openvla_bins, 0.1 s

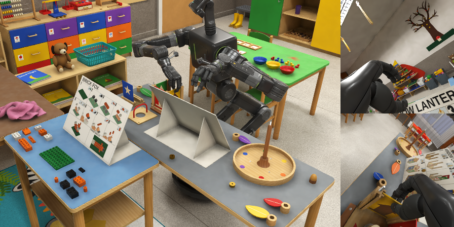R 29 -133 2084, 2 90 44, 66 32 -68, 0, tips 14 39 124, 24 53 125, 6 54 125, -10 43 56, -22 42 51. L 119 -121 1677, -42 87 -24, 34 39 86, 46, tips 15 -16 124, 24 -77 125, 6 -77 125, -10 -41 66, -22 -39 60. Base. Camera 1812, 2 -86 -51

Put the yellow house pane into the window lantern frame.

128 128 128 128 128 128 5 128 128 128 127 129 128 128 129 128 128 128 128 128 128 128 128 128 128 128 128 128 122 128 128 128 128 128 128 128 128 128 128 128 128 128 128 128 128 128 128
